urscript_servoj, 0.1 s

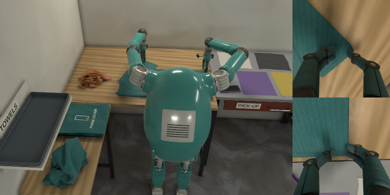R joints 108 61 -83 80 96 -81 40, 597 -227 827, 0 0 -100, 100 3 0, 26, tips 0 -22 145, 12 21 147, -12 20 146. L joints 105 41 -64 32 -99 90 25, 697 276 830, 1 1 -100, 98 21 1, 27, tips 0 23 145, 12 -22 147, -12 -22 147. Torso joints 388. Base. Camera -1319 87 2074, 77 6 -63, 8 -100 0
servoj([1.8807, 1.0637, -1.4444, 1.3958, 1.6782, -1.4104, 0.7058]) # right
rq_move(203) # right
set_thumb([0.000, -0.022, 0.145]) # right
set_index([0.012, 0.021, 0.147]) # right
set_middle([-0.012, 0.020, 0.146]) # right
servoj([1.8311, 0.7237, -1.1128, 0.5593, -1.7235, 1.5701, 0.4319]) # left
rq_move(200) # left
set_thumb([0.000, 0.023, 0.145]) # left
set_index([0.012, -0.022, 0.147]) # left
set_middle([-0.012, -0.022, 0.147]) # left
set_torso([0.388])
set_base([0.000, 0.000, 0.0000])

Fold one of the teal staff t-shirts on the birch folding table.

servoj([1.8820, 1.0678, -1.4452, 1.4029, 1.6762, -1.4073, 0.7091]) # right
set_thumb([0.000, -0.022, 0.146]) # right
set_index([0.012, 0.021, 0.146]) # right
set_middle([-0.012, 0.021, 0.146]) # right
servoj([1.8308, 0.7276, -1.1127, 0.5673, -1.7242, 1.5697, 0.4363]) # left
rq_move(199) # left
set_torso([0.386])
